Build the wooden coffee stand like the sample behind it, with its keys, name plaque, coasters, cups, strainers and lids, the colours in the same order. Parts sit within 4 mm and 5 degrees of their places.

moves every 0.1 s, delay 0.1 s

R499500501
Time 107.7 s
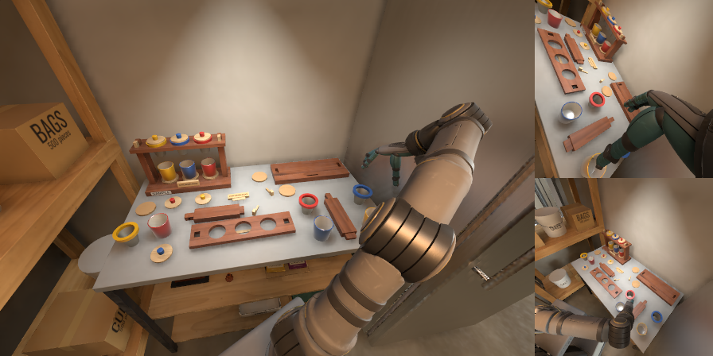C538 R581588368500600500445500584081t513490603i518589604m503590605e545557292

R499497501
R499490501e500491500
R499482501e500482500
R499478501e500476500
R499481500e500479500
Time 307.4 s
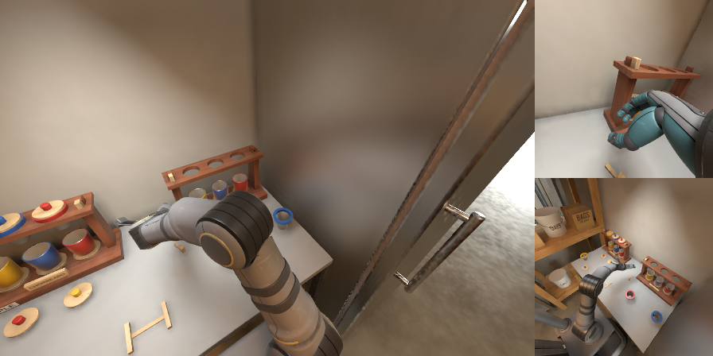C538 R411638365449581528533488594028t513519604i520560606m506559605e487561298

R520544491498515513500
R519548493498516513500
R516548494498514511500
R511544497498511508500
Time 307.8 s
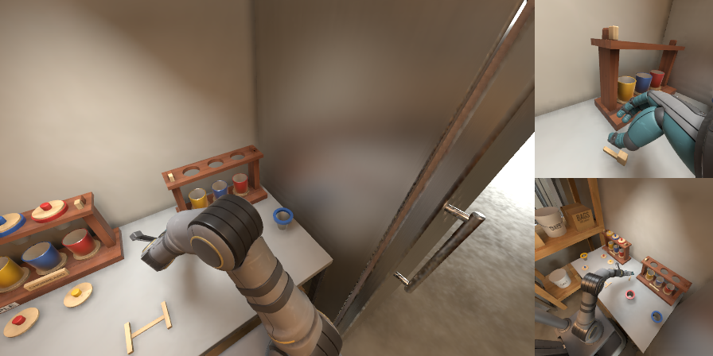C538 R417652362443574536550496587028t513519604i520560606m506559605e482565300

R506533498499507506500
R503519500
hold
hold
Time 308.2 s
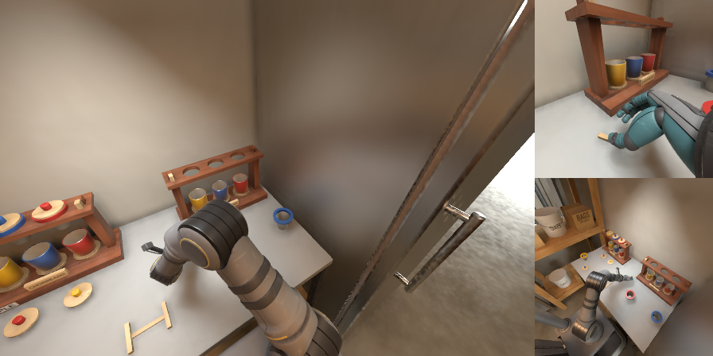C538 R419662361441571540556500583028t513519604i520560606m506559605e478569302

hold
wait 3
R500507501
R500514501
R501519501
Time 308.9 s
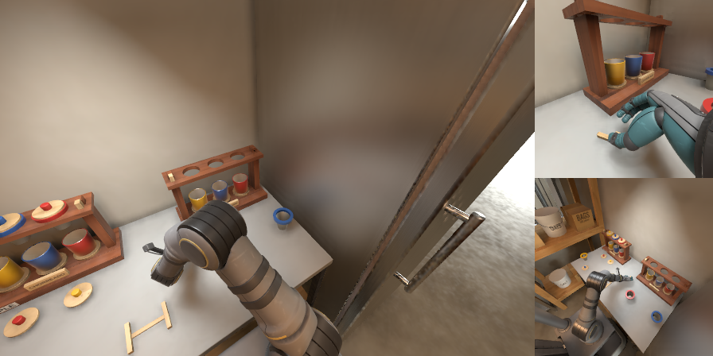C538 R420664362441570540557500582028t513519604i520560606m506559605e477570303

R501518501
R501516501500500499500
R501513501
R501511501
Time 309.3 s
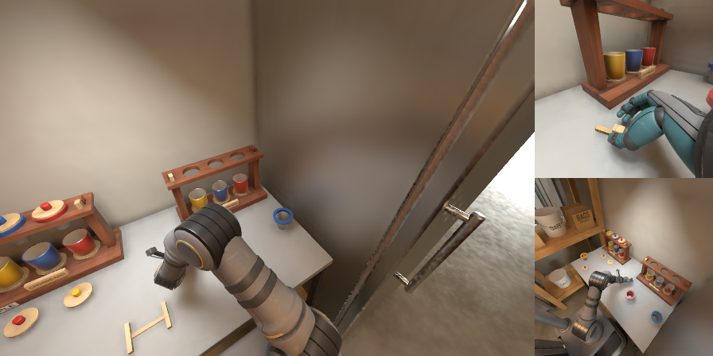C538 R420669362442571540557500582028t513519604i520560606m506559605e474574305

R501509501
R500507501
hold
R500502501
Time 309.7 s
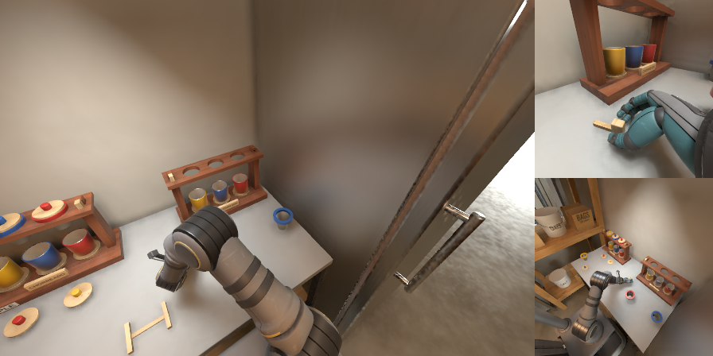C538 R420673362442571540557500582028t513519604i520560606m506559605e473575305

hold
hold
Rt500503500i500496500m500498500
Rt500505500i500494500m500496500
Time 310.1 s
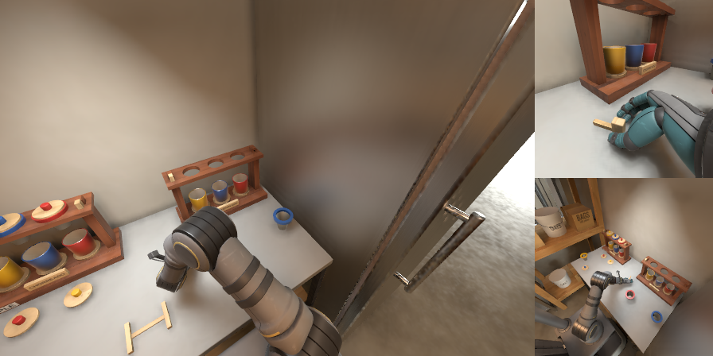C538 R420673362442571540557500582027t513519604i520559606m506559605e473576305

Rm500496500
Rt500504500i500494499m500495500
Rt500503500i500494500m500495500
Rt500503500i500495500
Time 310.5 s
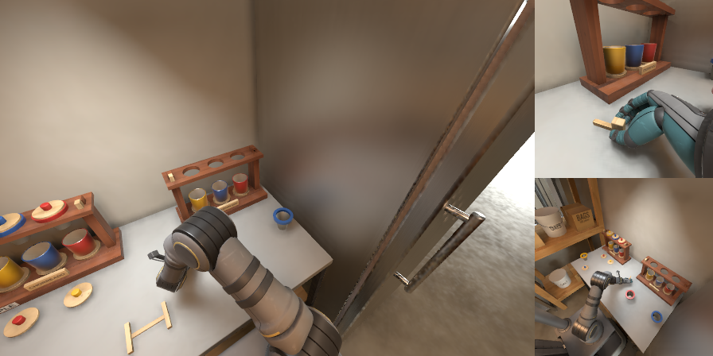C538 R420673362442571540557500582016t513524604i520552605m506554605e473576305

Rt500503500i500495500m500495500
Rt500504500m500495500
Rt499500500i500499499m500497500
Rt500504499i499497499m500500499
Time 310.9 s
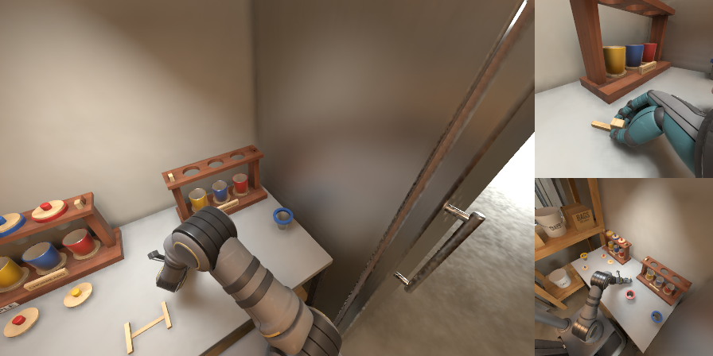C538 R420673362442571540557500582012t513525605i520549606m506549606e473576305

Rt501509497i499496498m499499498
Rt501512496i499494498m499497498
hold
Rt501510497m500495498
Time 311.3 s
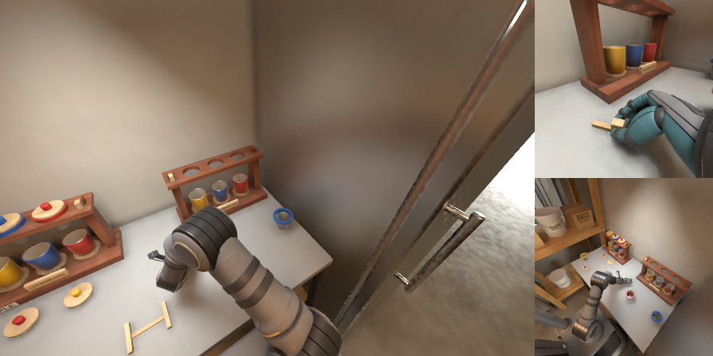C538 R420673362442571540557500582010t513527604i520549605m505550605e473576305

hold
hold
R502489501
R503477503
R510463509500502500500
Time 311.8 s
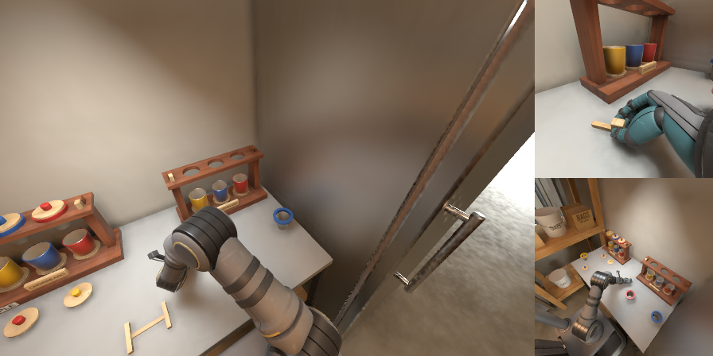C538 R420672362442571540557500582010t513527604i520549605m505550605e474574305

R519454516499505500500
R528449523499507499500
R534448527499508499500
R539450530498508498500
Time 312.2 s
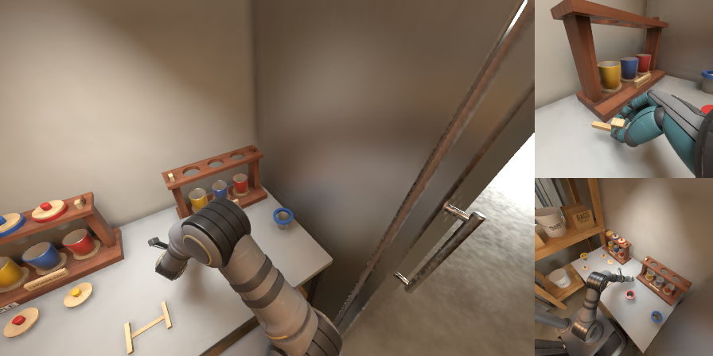C538 R426657367444572542561500579010t513527604i520549605m505550605e483564302

R542452531498509498500
R544454531498509498500
R544455531499509498500
R545457531499508499500
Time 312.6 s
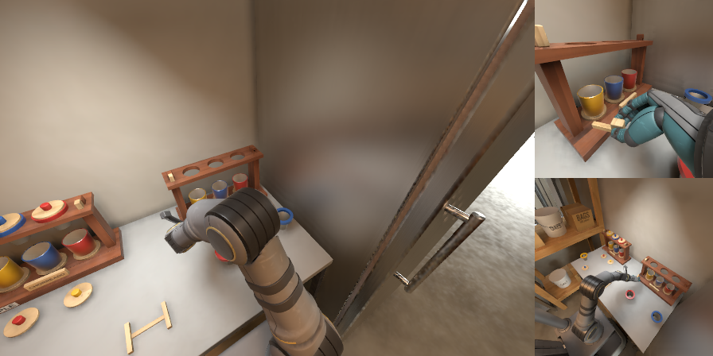C538 R439642377450573546568500573010t513527604i520549605m505550605e494557298

R546458532500508500500
R547460533500508500500
R547461534501508501500
R547463536501508501500
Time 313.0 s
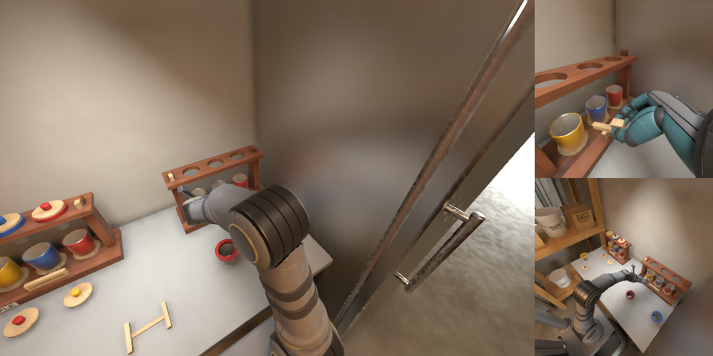C538 R454628387455574550574500567010t513527604i520549605m505550605e502554294

R547464538502508501500
R547467540502507501500
R547469542502507501500
R546473544502507501500
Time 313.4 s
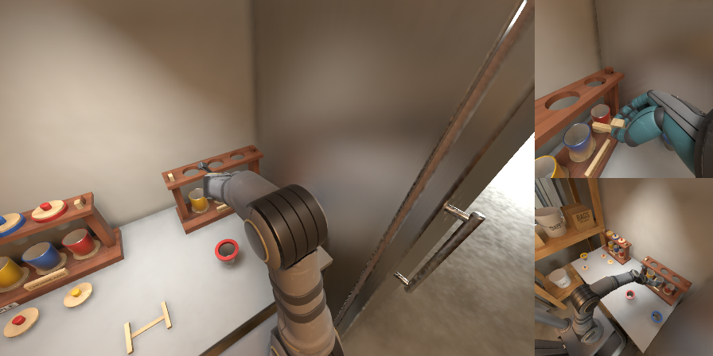C538 R469617399458572555580500560010t513527604i520549605m505550605e506553295

R545476547501507501500
R543481550501505500500
R541486553
R537495555501502500500
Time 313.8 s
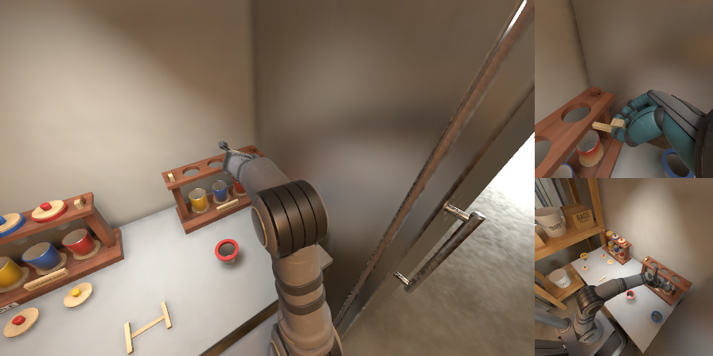C538 R484609415461571558584500555010t513527604i520549605m505550605e507556302

R531503554
R522511545
R513516532
R506513518
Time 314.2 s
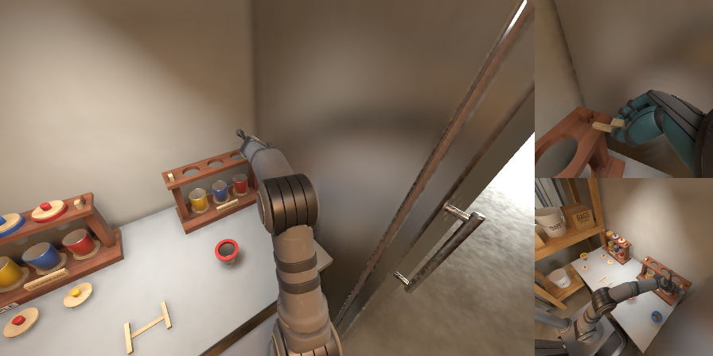C538 R494610431462571559584500554010t513527604i520549605m505550605e507562314

hold
hold
hold
R500500500
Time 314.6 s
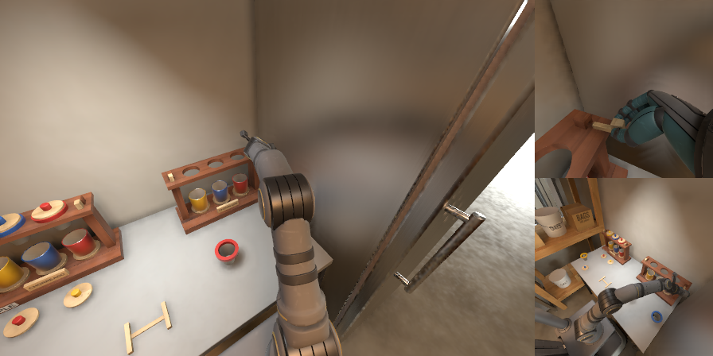C538 R495613434462571559584500554010t513527604i520549605m505550605e507564316

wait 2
R498501501500502501500
R497502502500504501500
R495503502501505501500
R495504502501505501500
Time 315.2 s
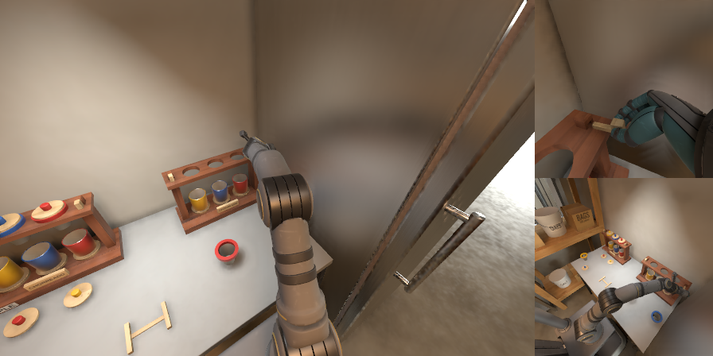C538 R494613434463571561586501551010t513527604i520549605m505550605e506564316

R495503503501504502500
R497502504502502502500
R497500505
R497500505t502510497i499493498
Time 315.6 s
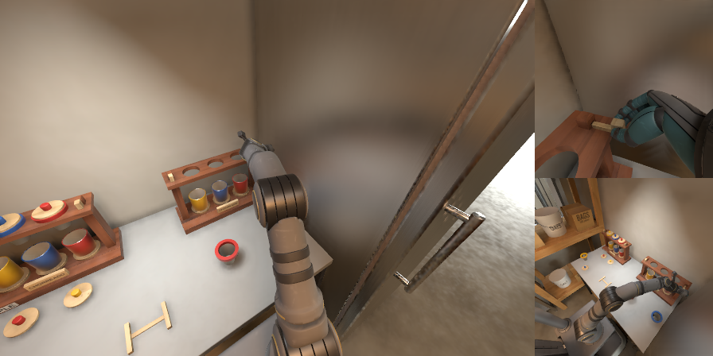C538 R493614436464569563588501548010t513527604i520549605m505550605e505565317

R496499506
R497499505
R499500502
R502501498
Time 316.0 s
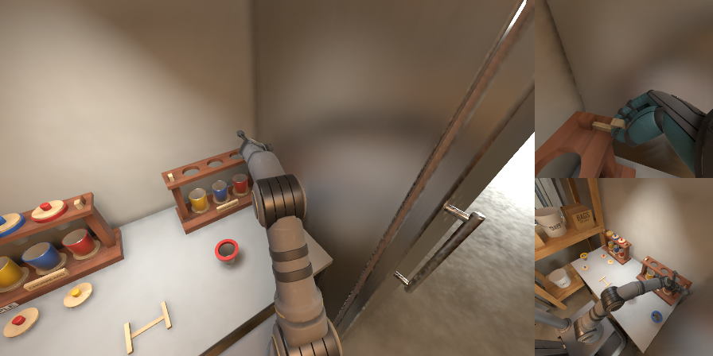C538 R492614437464568563588501548010t513527604i521548605m506550605e504566319

R504501494
R504500493
R503500495
hold
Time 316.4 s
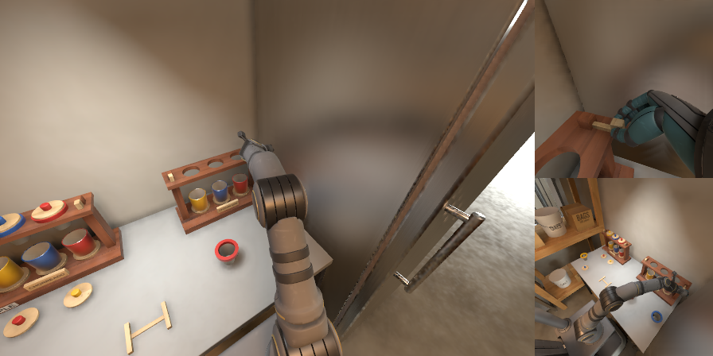C538 R493614435464568563588501548010t513527604i521549605m506550605e505565317

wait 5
Rt501505499i499497499m500498500
Rt501500500i500499500m500499500
Rt500499500i500501500m500501500
Rt500499500i500502500m500502500
Rt500498500i500503500m500503500
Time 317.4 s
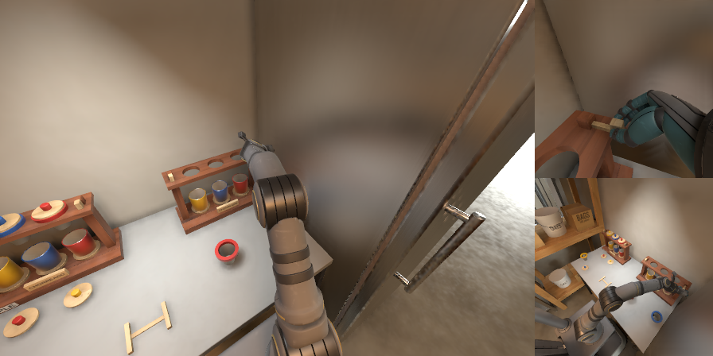C538 R493614435464568563588501548013t514525604i521550606m506551605e505565317

Rt500498500i500503500m500503500
Rt499493500i500509500m500507500
Rt499495500
Ri499506500m500505500
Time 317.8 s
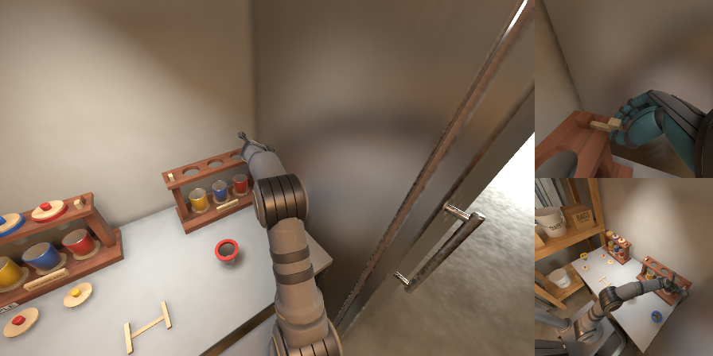C538 R493614435464568563588501548026t513520604i521558606m506558605e505565317

Rm500503500
hold
hold
R500494500
R500484500
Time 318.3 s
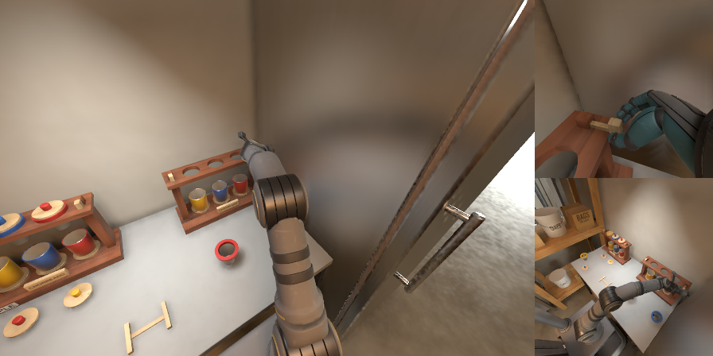C538 R493614435464568563588501548028t513519604i520559606m506560605e505565317

R501476501501499499500
R502471502504497496500
R504474501506494492500t500495500i500505500m500505500e498493491
R507480497507491488500t500489500i500511500m500511500
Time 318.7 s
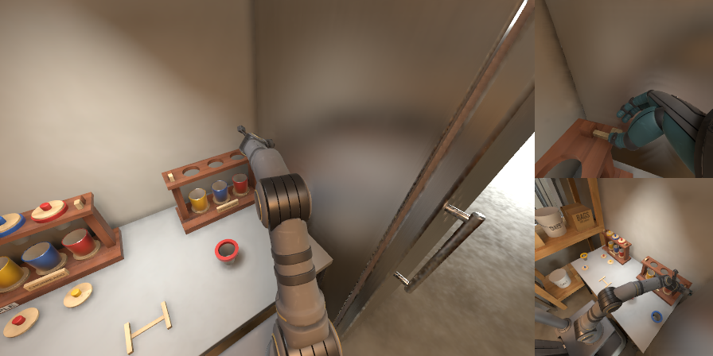C538 R493606435465568565586497551029t513518604i520560606m506560605e506563315

R510488493506489485500t500484500i500516500m500515500
R513495490505488484500t500482500i500518500m500518500
R512498488504487483500t500482500i500518499m500518500
R511500488503486483500t500484499m500516500
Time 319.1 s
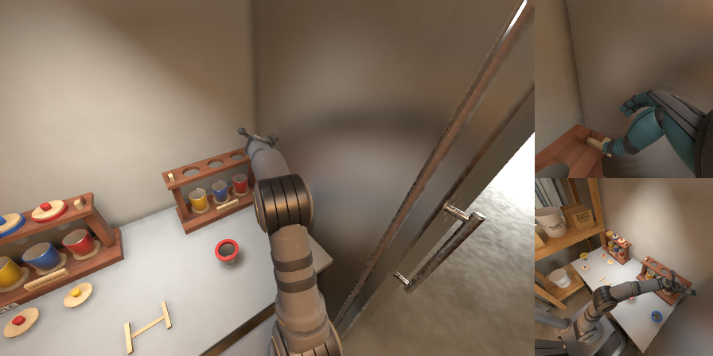C538 R497603433468569565577479561068t513499605i520580606m506580605e505560310

R508500488502485483500i500507499
R507500490502484483500i500505499
R504498492502483484500
R501498493501483484500
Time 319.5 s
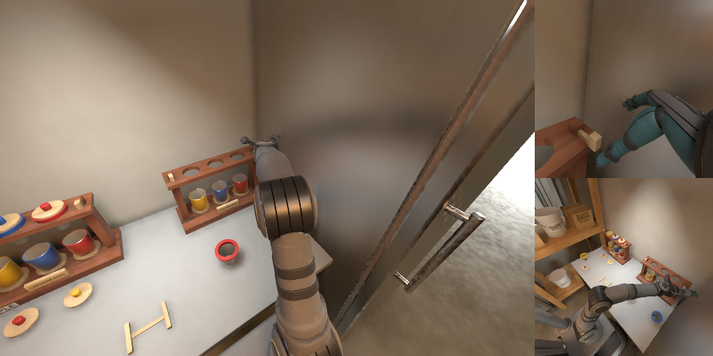C538 R500603429471573561559464572081t513490603i520589604m506590605e506557306

R498498494500483484500
R497498495500483484500
R495497496500482484500
R494496497500482484500
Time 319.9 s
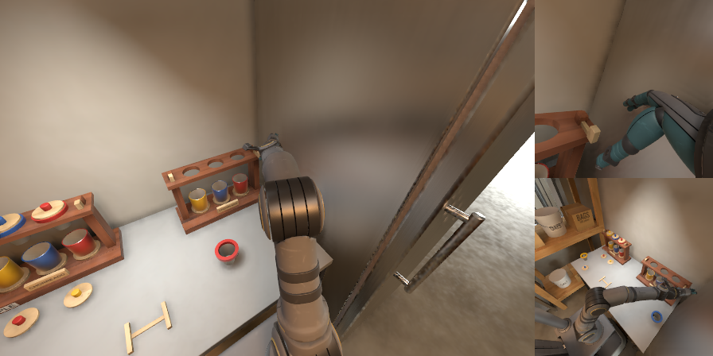C538 R499603427473579556537455581081t513489603i520590604m506590605e510556304

R492496498499482484500
R490496500498483483500
R489496501497483483500
R489497502497483483500
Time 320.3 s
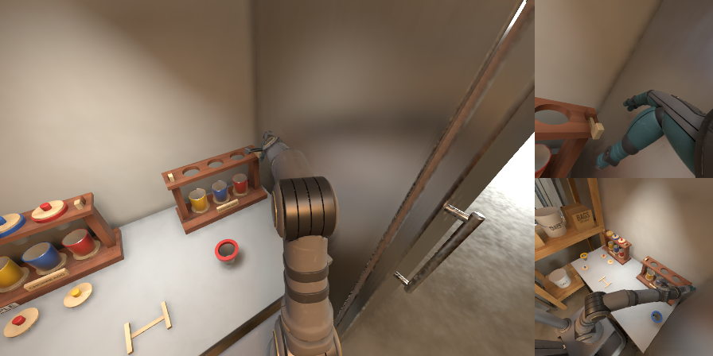C538 R496602426478584549512452587081t513489603i520590604m506590605e512556305

R489498503497484483500
R489499504497485482500
R489499505497486482500
R489499507496486481500
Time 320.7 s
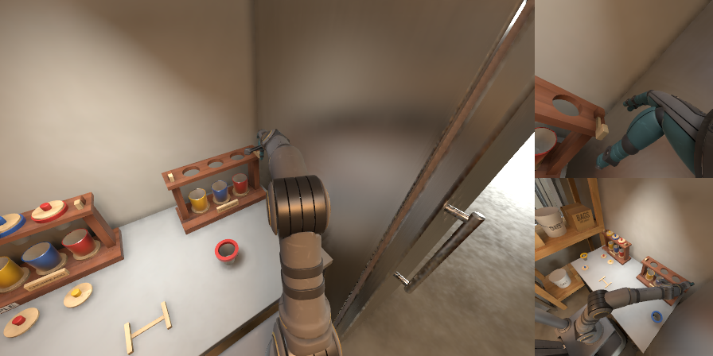C538 R493601427487589543487455589081t513489603i520590604m506590605e510558307

R489499508496487481500
R490500510496488480500
R490501512496490479500
R491501514497491479500
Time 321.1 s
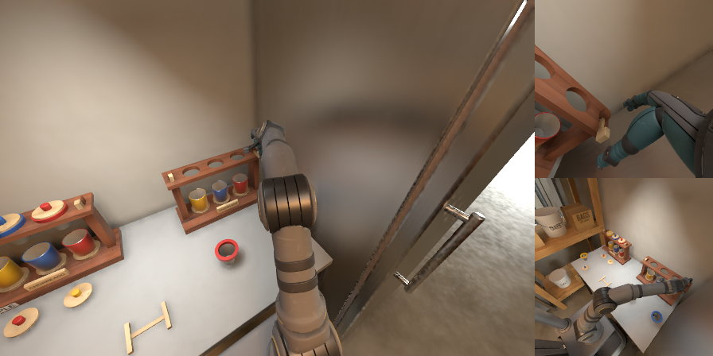C538 R490601430502592538466465587081t513489603i520590604m506590605e506561312

R492502517498493479500
R492503519499494478500
R493504520499495478500
R494505521500497478500
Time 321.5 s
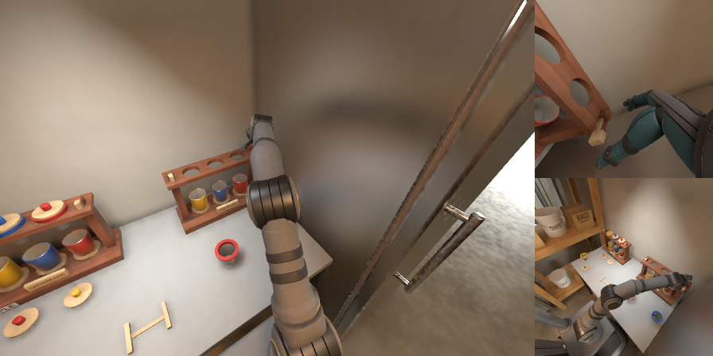C538 R488602436521591536452477585081t513489603i520590604m506590605e501568320

R495507520500499479500
R498509518501500480500
R499512513500501483500
R498515508
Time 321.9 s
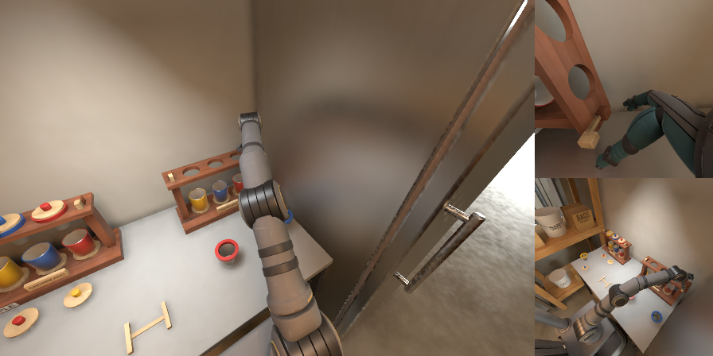C538 R488605441541584536447489584081t513489603i520590604m506590605e497579327

R498514503499500494500
R498510501
hold
hold
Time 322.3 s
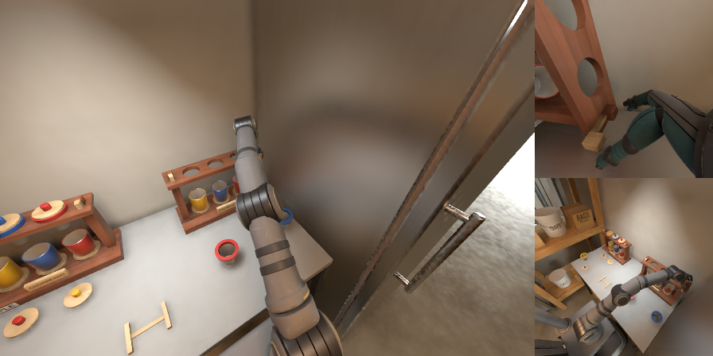C538 R487609442545582536447493584081t513489603i520590604m506590605e495581328

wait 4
Rm499499500
Ri498500500m499485499
Ri495500500m498462489
Ri493500500m499451469
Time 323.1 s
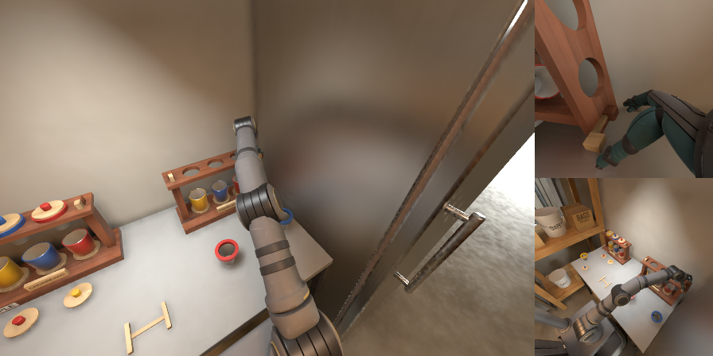C538 R487609442545582536447493584080t513489603i518590604m505575604e495581328

Rm500463462
Rm501482471
hold
Rm501498494
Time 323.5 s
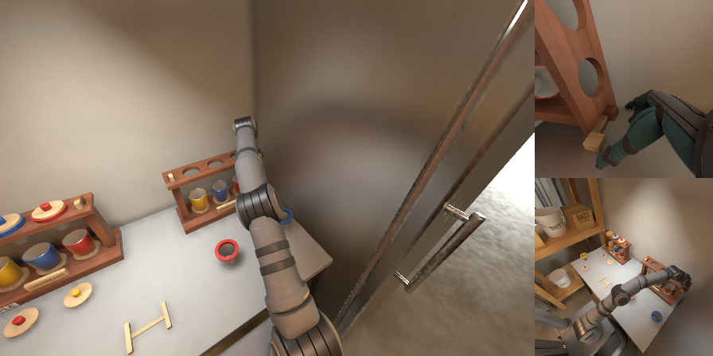C538 R487609442545582536447493584061t513489603i513588604m505537567e495581328

Rm500499495
hold
Rm500500498
hold
hold
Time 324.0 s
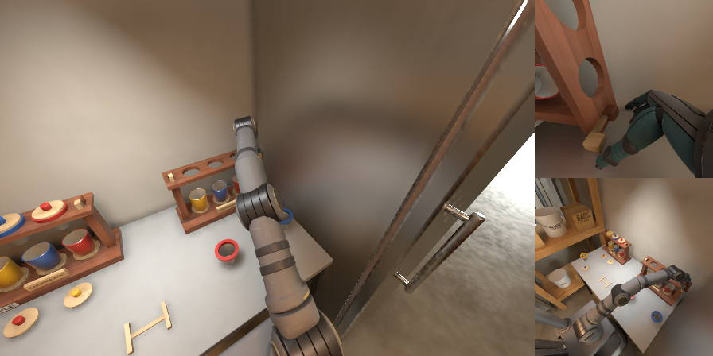C538 R487609442545582536447493584060t513489603i513588604m505537563e495581328

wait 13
R501500500
R501505500
R501511501500499500500
R501514501
R500513501
R500510500500499501500
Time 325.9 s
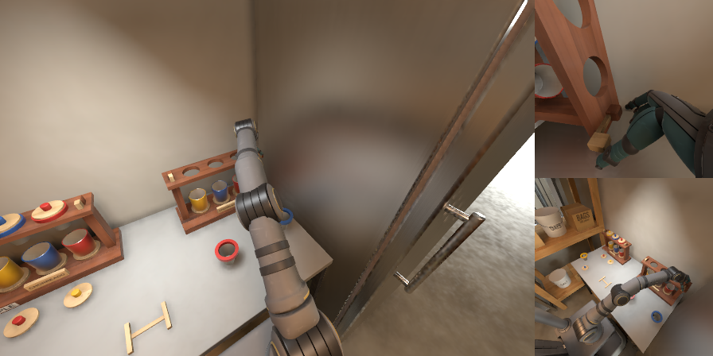C538 R487612443545582536446493584060t513489603i513588604m505537563e495581328

R500506500t500508502i500497501
Rt500514501i500491501
R500501501t500516501i500488501
Rt500503501i500496501
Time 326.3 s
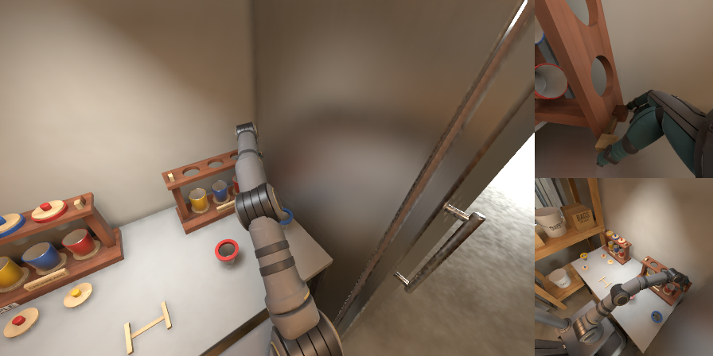C538 R487614443544582537446492584053t512495604i513585605m505537563e495580328

R500501502t501506502i500493502m500500498
R500500502501500500500t501512502i500486503m500500497
R500501502t502519502i501482503
R500502502502500501500m500500497
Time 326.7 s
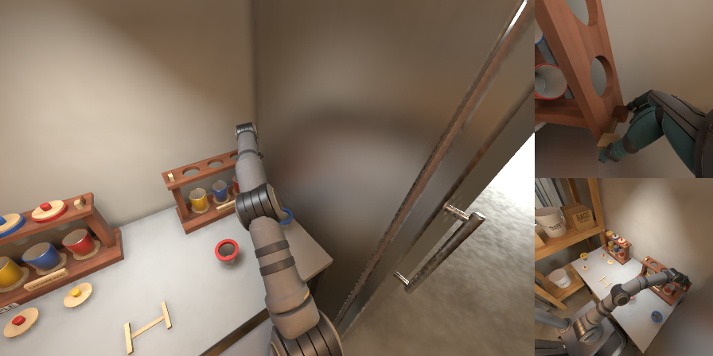C538 R487614443544582537446492583050t512497605i512583606m505537561e495581328

R500503502502500501500t503519501i501483502m500500497
R500503501502500502500t502517501
R499503501502500502500m500500497
R499503501503500502500
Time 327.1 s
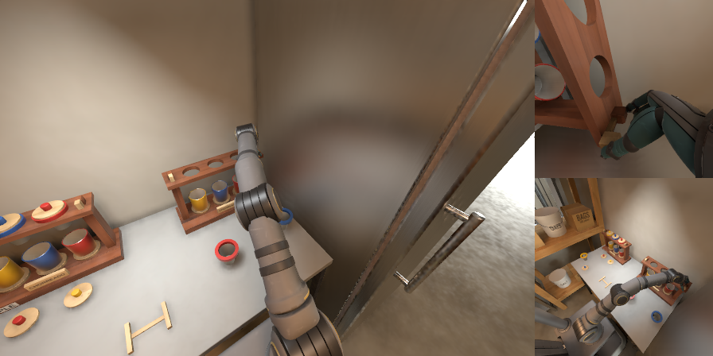C538 R487614444543582539446489583045t511501605i513580606m505537557e495580327

R500503502503500502500t503515501m500500497
R500503502i501485501
R500503502502500501500t504515500m500500498
R500503502501500501500t504516500m500501498
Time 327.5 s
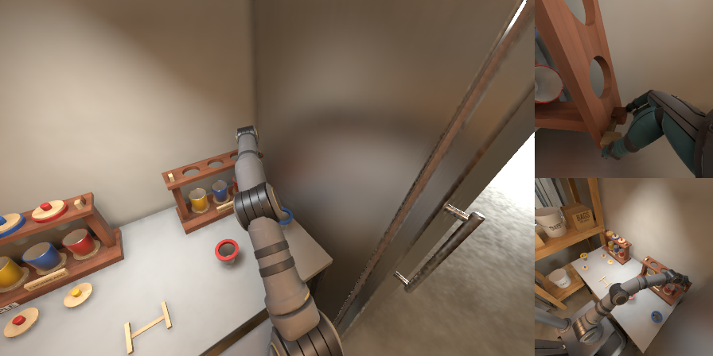C538 R486614444541581541446486583044t511501605i513578607m505537554e495579327

R499503502t505516500i500486501
R499503503t505516501
hold
R499502503t506515501
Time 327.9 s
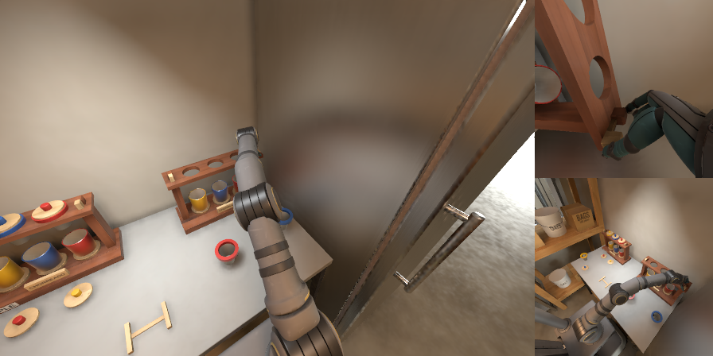C538 R486614444541581542446485583043t510502605i513577607m505538553e494579327

hold
R499502503t506516500i500487501
hold
hold
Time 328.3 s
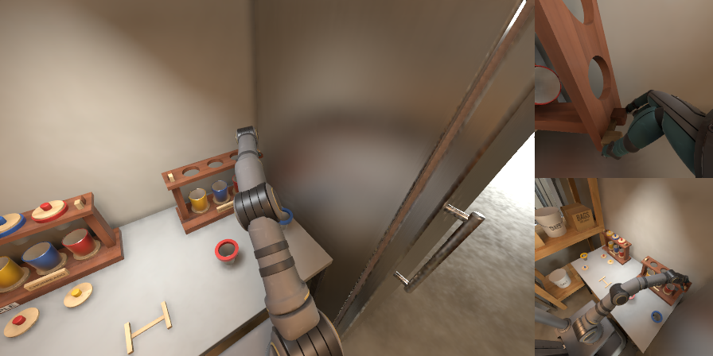C538 R486614445541581542446485583042t511502605i512576607m505538553e495580327

hold
hold
Rt504514500
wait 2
Rt504514500i501487500
hold
